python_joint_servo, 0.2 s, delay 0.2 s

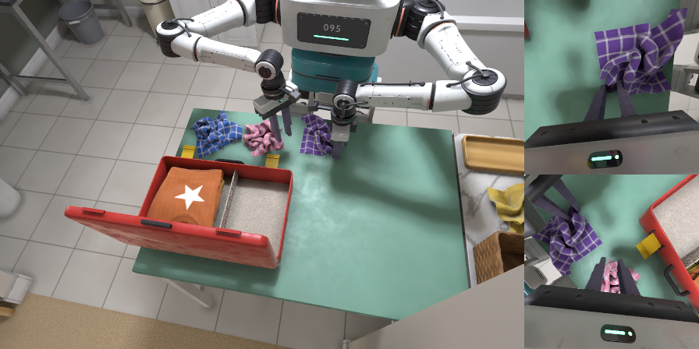R joints 99 40 -93 126 -89 80 -145, 368 -92 82, 11 13 -98, 78 -63 0, 28. L joints 96 29 -104 121 89 -78 8, 343 80 13, 1 0 -100, -99 -11 -1, 26. Torso joints 284. Base. Camera 979 109 932, -46 -23 -86, -29 95 -9
right.servo_j([1.720, 0.695, -1.623, 2.197, -1.554, 1.397, -2.528])
right.gripper.move(0.028)
left.servo_j([1.680, 0.503, -1.809, 2.111, 1.553, -1.365, 0.144])
left.gripper.move(0.026)
torso.move(0.284)
base.move(0.000, 0.000, 0.000)

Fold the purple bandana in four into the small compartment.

right.servo_j([1.720, 0.695, -1.623, 2.196, -1.553, 1.397, -2.529])
left.servo_j([1.677, 0.502, -1.811, 2.111, 1.550, -1.362, 0.142])
left.gripper.move(0.021)
